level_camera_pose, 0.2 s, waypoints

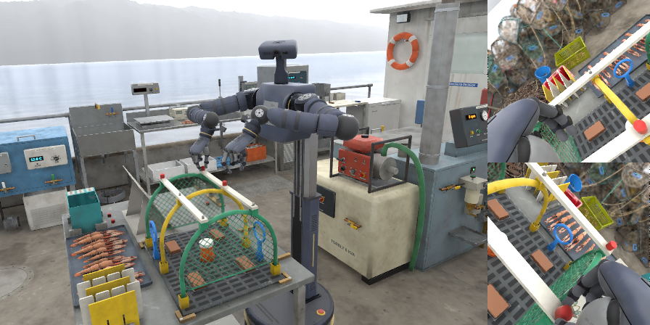R -205 493 1564, 10 99 8, -72 13 -68, 6, tips 15 32 124, 16 62 125, 7 45 64, -10 42 57, -22 41 52. L -46 415 1280, 0 100 0, 90 0 44, 38, tips 15 -21 124, 24 -73 125, 7 -73 125, -10 -40 66, -21 -39 60. Base. Camera 829, -1 29 96, 100 3 0
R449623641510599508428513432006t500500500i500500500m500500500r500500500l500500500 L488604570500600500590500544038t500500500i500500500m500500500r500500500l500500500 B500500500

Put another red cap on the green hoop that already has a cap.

R449624641510599509428513432000t500506499i501495498l501499501 Li500501500l500500499
